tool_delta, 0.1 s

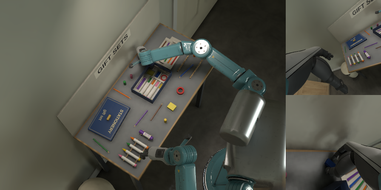R -124 1781 1012, 0 100 0, -20 0 98, 19, tips 15 23 124, 15 70 125, 6 44 74. L -35 1474 371, 0 100 0, 97 0 -23, 96, tips 15 12 123, 21 -106 124, 4 -106 125. Base. Camera 1799, -6 91 41, 100 7 0

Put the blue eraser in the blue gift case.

R500500503500500500501t500499500i499500500m500500501 L500500500 B500500500
